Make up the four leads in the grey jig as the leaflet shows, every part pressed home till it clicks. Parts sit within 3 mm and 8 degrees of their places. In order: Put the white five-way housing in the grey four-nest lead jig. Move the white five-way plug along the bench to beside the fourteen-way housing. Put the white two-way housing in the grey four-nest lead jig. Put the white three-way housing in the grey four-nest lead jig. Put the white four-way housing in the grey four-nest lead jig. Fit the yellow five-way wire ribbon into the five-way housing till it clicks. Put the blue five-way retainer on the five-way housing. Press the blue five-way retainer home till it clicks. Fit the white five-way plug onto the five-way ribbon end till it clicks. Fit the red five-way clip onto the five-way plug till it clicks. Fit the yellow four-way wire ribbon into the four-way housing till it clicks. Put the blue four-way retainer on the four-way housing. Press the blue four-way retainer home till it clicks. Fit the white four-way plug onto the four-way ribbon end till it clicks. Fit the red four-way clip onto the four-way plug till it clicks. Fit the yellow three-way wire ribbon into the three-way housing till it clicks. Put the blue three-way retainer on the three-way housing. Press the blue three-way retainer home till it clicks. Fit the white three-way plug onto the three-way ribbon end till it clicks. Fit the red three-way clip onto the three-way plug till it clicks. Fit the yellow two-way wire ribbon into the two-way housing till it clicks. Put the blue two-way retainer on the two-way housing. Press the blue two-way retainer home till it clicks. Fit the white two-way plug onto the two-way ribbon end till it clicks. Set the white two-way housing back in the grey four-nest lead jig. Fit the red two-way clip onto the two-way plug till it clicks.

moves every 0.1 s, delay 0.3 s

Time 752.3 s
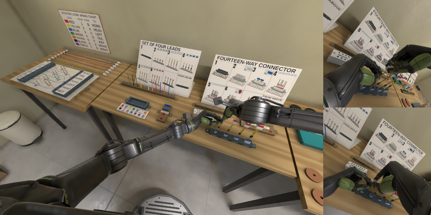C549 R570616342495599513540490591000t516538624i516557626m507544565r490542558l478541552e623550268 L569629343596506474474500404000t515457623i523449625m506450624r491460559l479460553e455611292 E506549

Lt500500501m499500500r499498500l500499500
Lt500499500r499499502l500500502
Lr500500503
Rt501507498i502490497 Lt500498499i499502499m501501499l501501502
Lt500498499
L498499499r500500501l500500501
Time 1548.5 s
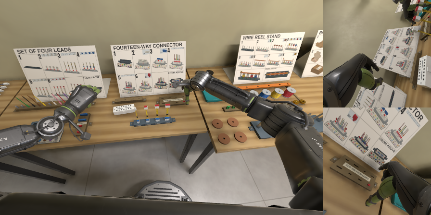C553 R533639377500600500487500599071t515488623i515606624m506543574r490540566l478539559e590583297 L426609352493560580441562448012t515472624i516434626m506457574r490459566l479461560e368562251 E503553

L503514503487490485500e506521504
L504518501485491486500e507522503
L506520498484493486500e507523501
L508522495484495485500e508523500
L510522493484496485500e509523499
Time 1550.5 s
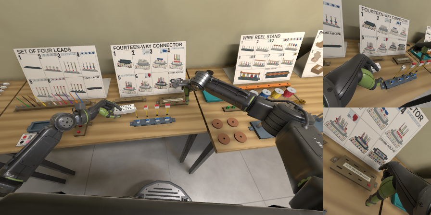C553 R533639377500600500487500599071t515488623i515606624m506543574r490540566l478539559e590582297 L448630341578562508508503400012t515472624i516434626m506457574r490459566l479461560e387605241 E503553

L493486496502497485500
L491487496502496486500e508507489
L491488496502496487500e506505491
L490490496502496489500e507505492
L490491497502496490500e507505493
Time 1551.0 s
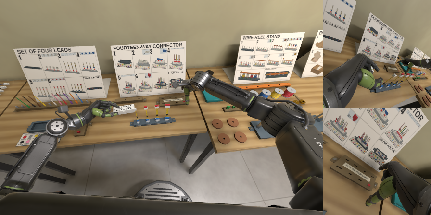C553 R533639377500600500487500599071t515488623i515606624m506543574r490540566l478539559e590582297 L446622340593534512512500401012t515472624i516434626m506457574r490459566l479461560e393611234 E503553

L491492497502497491500e506504494
L492492498502497493500e506504495
L493494498502497494500e505503496
L494495498501498496500e503502497
L496496498501499497500e502502498
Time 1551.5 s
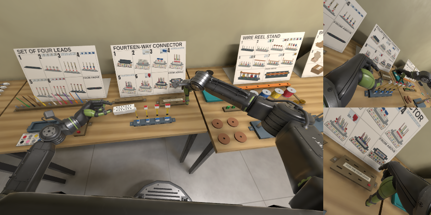C553 R533639377500600500487500599071t515488623i515606624m506543574r490540566l478539559e590582297 L441616339597513519519500402012t515472624i516434626m506457574r490459566l479461560e396613229 E503553

Le502501499
hold
hold
hold
hold
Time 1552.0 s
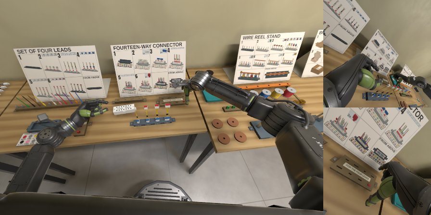C553 R533639377500600501487499599071t515488623i515606624m506543574r490540566l478539559e590582297 L438614338597506523523501403012t515472624i516434626m506457574r490459566l479461560e398614228 E503553

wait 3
Lt500501500i500499500m500500501
Lt500509502i500489502m500500509
Lt500523503i503475502m499486535
Lt500533500i507467499m497456548
Lt501530496i504475497m499442538
Li505485497m502453515
Lm502475501
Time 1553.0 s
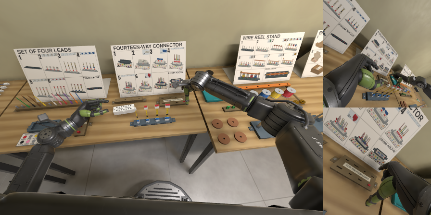C553 R533639377500600500487500599071t515488623i515606624m506543574r490540566l478539559e590582297 L438614338597506523523501403029t515482627i516421628m506456588r490459566l479461560e398615228 E503553

hold
hold
hold
hold
hold
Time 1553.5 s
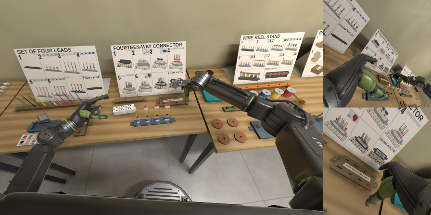C553 R533639377500600500487500599071t515488623i515606624m506543574r490540566l478539559e590582297 L438614338597506523523501403096t515512623i523396625m506393625r490459566l479461560e398615228 E503553

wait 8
R501510499t500511501i500484500 L509506500t500482502i500512501m500512500
R501520499i500482498 L519514501
R501520498t500513500i500485494 L528522502t499485501i500511500m500512500
R501512499t500510496i501486484 L532526503t499489500i500508499m500512500
R501509499t500512489i501489486 L531522502t500488499i500509499m500512500
R501507499t500512484i501490491 L525515501t500487500i500510500m500512500
R500504499t500510487i501491498 L517508501t500489500i501512500m500512500
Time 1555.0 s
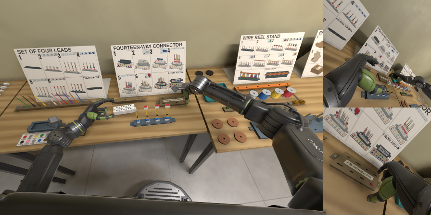C553 R533646377500600500487500599050t516500624i515587621m506543574r490540566l478539559e589585297 L445620339597506523523501403074t515495625i523408626m506405625r490459566l479461560e403618229 E503553

Rt501511492i502488500 L511504501t500491500i500512500m500512500
Rt501510497i501495500 L508502500t500491500i500512500m500512500
Rt501511499i500495500 L506501500t500491500i500512500m500512500
Rt501508500i500497500 L504500499t500499500i500503500m500502500
Lt501495499i500503499m500503499r500500499l500500499
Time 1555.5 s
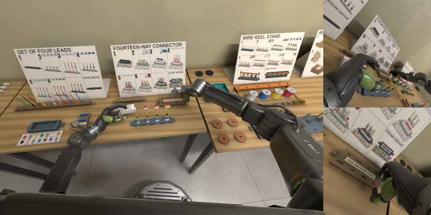C553 R533649377500600500487500599020t516520607i518567608m506543574r490540566l478539559e588587296 L456629340597506523523501403035t515477624i524427625m506427625r490459566l479461560e411623230 E503553

Rt500496499i501497499 L501499499t500496500i500504500m500504500r500501500
Rt500499498i501494497m500500498r500500498l501500499 Lt500496500
Rt500502500i500499500m500501500r500500501l501500501 Lt499500500i500499500m501500500
Rt500503501m500500501r500500501 Lt501492498i499504499m500504499r500500498
Rt500500501m500500501 L500499499t500501500i500501500m500501500r499500500l500500501
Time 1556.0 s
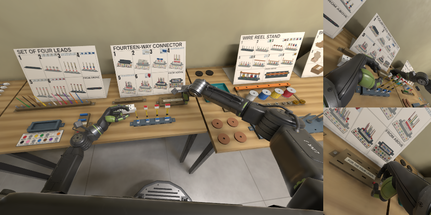C553 R533649377500600500487500599009t517529606i518563608m506543574r490540566l478539559e588587296 L458629341597506523523501403019t515470624i524436625m506435625r491460566l479461559e412623231 E503553

Rt500502500 Lt500496499i500504499m500503499r500500499l500499500
Lt501492498i500505499m500504499r500499498l500499498
L500499499t500501501i500499501m500499501r500500501l500500501
Li500497501m500498501r500500501l500500501
hold
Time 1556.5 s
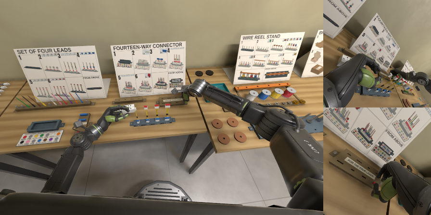C553 R533649377500600500487500599008t517530607i518562608m506543574r490540566l479539560e588587296 L458629341597506523523501403012t515466624i523439625m506439625r490460566l479461559e412623231 E503553

hold
hold
Lt500501500
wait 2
R502503498501499500500
R503507497
R502510497500499500500
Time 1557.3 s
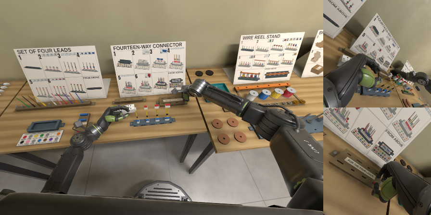C553 R533649377500600500487500599006t517532606i518562608m506543574r490540566l479539560e588587296 L458629341597506523523501403014t515467624i523438625m506439625r490460566l479461560e411623231 E503553

R501509499
R500505499
hold
hold
Ri500501500
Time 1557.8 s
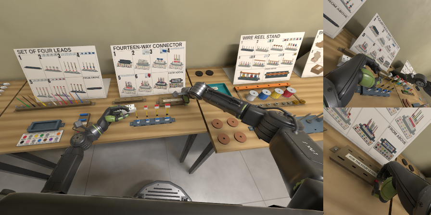C553 R534653377500600501486499599006t517532606i518562608m506543574r490540566l479539560e587588295 L458629341597506523523501403014t515468624i523438625m506439625r490460566l479461560e411623231 E503553

Rt500504500i500495500
hold
Rt500504500
Ri501495500
Rt500502500i501495500
Ri501495500
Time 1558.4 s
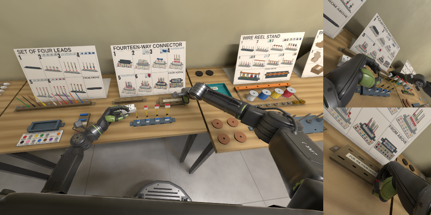C553 R534654377500600501486499599001t517535606i518558608m506543574r490540566l479539560e587589295 L458629341597506523523501403014t515468624i523438625m506439625r490460566l479461560e412623231 E503553

Rt500498499i500499499
Rt501501498i500498498m500500499r500500498l500500498
Rt501503498i500498498m500500497r500500497
Ri500497499r500500497l500500497
Rt500503499m500500497r500500497
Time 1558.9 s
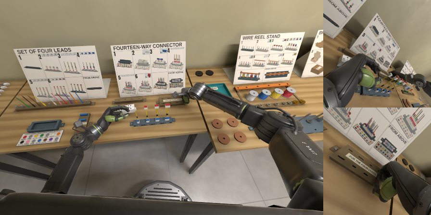C553 R534654377500600501486499599000t517535606i519554607m506543574r490540566l479539560e587589295 L458629341597506523523501403014t515468624i523438625m506439625r490460566l479461560e412623231 E503553

Rt500503499m500500497r500500497l500500498
Ri501497499m500500497r500500497l500500498
R500498499m500500497r500500497l500501498 L502499499
R500492499m500500497l500501498 L510498499
R498483498r500501498l500501498 L519498500
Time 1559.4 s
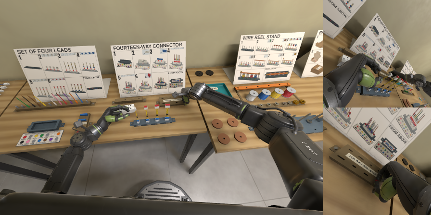C553 R534654377500600501486499599000t518536606i519554608m506543569r490540562l479540556e587589295 L458629341597506523523501403014t515468624i523438625m506439625r490460566l479461560e412623231 E503553

R490473496t500503499m500501498 L521498501500500501500
R481466493m500501499r499502499e498486508 L519498501e500501505
R471465489 L511499500e499500504
R464468486499500500500
R459472483 L500499499
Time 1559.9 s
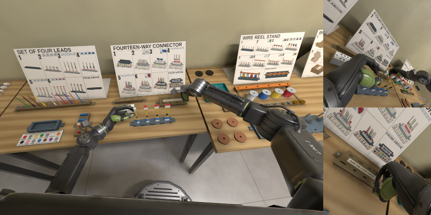C553 R529643375500600501486499599000t518537606i520554608m506544565r490541558l478541553e588585297 L466629341597506523523501403014t515468624i523438625m506439625r490460566l479461560e413624232 E503553

R458475481
R458478480499500501500
R458480479e475494511
R458481478499501500500
R458482476
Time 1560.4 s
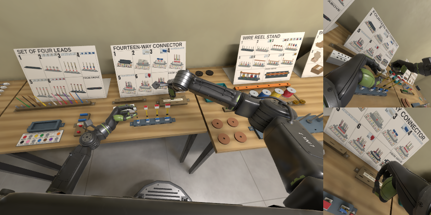C553 R510630367499600500486500599000t518537606i520554608m506544565r490542558l478541553e582582301 L467629341597506523523501403014t515468624i523438625m506439625r490460566l479461560e413624232 E503553

R459482475499500500500
R459482475499500501500
R460482474499500501500
R462483472499500501500e468492504
R466487473499500501500e472489503
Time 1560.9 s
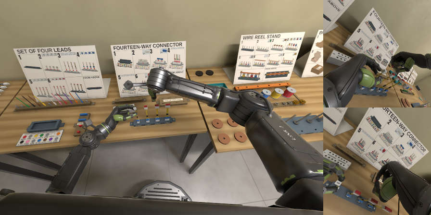C553 R487620355499600498487501599000t518537606i520554608m506544565r490542558l478541553e566579306 L467629341597506523523501403014t515468624i523438625m506439625r490460566l479461560e413624232 E503553

R473494476e477487503
R486504485499500500500e488487503
R496512494e497492502
R501509499e501496501
Re500498501
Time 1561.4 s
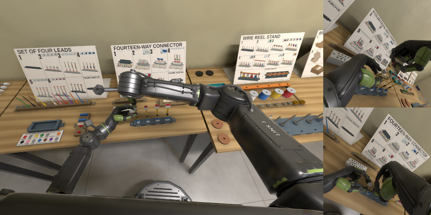C553 R469615341497600497487503599000t518537606i520554608m506544565r490542558l478541553e551575309 L467629341597506523523501403014t515468624i523438625m506439625r490460566l479461560e413624232 E503553

hold
hold
hold
hold
hold
